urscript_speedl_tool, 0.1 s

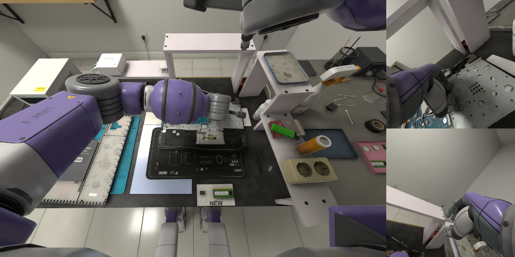R 123 163 316, 16 91 38, 34 -42 84, 24, tips 15 28 124, 24 67 125, 6 66 125, -10 40 66. L 93 485 332, 0 100 5, -8 5 -99, 4, tips 17 -33 106, 18 -61 107, 6 -43 74, -10 -40 66. Base. Head 0 63. Camera 500, 0 89 45, 100 0 0

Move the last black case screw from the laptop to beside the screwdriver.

speedl(in_tool([0.000, 0.000, 0.000, 0.00, 0.00, 0.00]), a=5) # right
rq_move(192) # right
set_thumb([0.000, 0.000, 0.000]) # right
set_index([0.000, 0.000, 0.000]) # right
set_middle([0.000, 0.000, 0.000]) # right
set_ring([0.000, 0.000, 0.000]) # right
speedl(in_tool([0.001, 0.016, -0.005, 0.00, 0.00, 0.00]), a=5) # left
rq_move(242) # left
set_thumb([0.000, 0.000, 0.000]) # left
set_index([0.000, 0.000, 0.000]) # left
set_middle([0.000, 0.000, 0.000]) # left
set_ring([0.000, 0.000, 0.000]) # left
set_base([0.000, 0.000, 0.00])
set_head([0.00, 0.00])
